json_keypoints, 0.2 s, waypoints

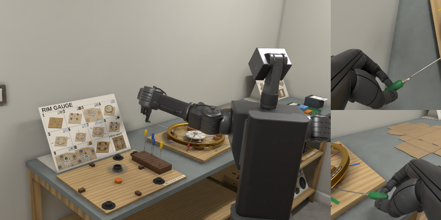R 519 -44 75, 6 68 -73, 100 -9 0, 1, tips 14 30 104, 14 50 105, 6 38 53, -9 36 47, -17 34 44. L 615 519 93, 1 10 -100, -100 3 -1, 2, tips 13 -28 104, 14 -47 105, 5 -38 53, -8 -36 48, -17 -33 44. Base. Camera -1304 340 787, 95 4 -31, 6 -100 7
{"right": {"points": [512.0, -125.0, 163.2, 509.0, -42.9, 75.1, 529.9, -44.8, 75.1], "thumb": [13.5, 30.2, 104.0], "index": [13.5, 49.6, 104.6], "middle": [5.8, 37.9, 52.8], "ring": [-8.5, 36.0, 47.1], "little": [-17.4, 33.5, 43.7]}, "left": {"points": [614.3, 507.7, 212.4, 604.3, 519.7, 92.9, 626.6, 519.0, 93.0], "thumb": [13.1, -27.6, 104.3], "index": [14.1, -47.1, 104.8], "middle": [5.5, -38.0, 53.1], "ring": [-8.5, -36.0, 47.6], "little": [-17.4, -33.2, 44.2]}, "base": [0.0, 0.0, 0.000]}

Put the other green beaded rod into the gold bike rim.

{"right": {"points": [513.1, -119.8, 162.6, 509.9, -37.8, 74.5, 529.8, -39.5, 74.5], "thumb": [14.7, 40.4, 100.8], "index": [15.0, 40.3, 101.3], "middle": [5.8, 37.9, 52.7], "ring": [-8.9, 35.5, 47.1], "little": [-17.4, 34.3, 43.4]}, "left": {"points": [613.6, 499.6, 210.9, 605.6, 514.2, 91.6, 625.6, 513.3, 91.8], "thumb": [13.9, -38.5, 100.8], "index": [15.1, -36.9, 100.8], "middle": [5.5, -37.5, 53.4], "ring": [-8.7, -35.3, 47.1], "little": [-16.9, -33.2, 44.6]}}
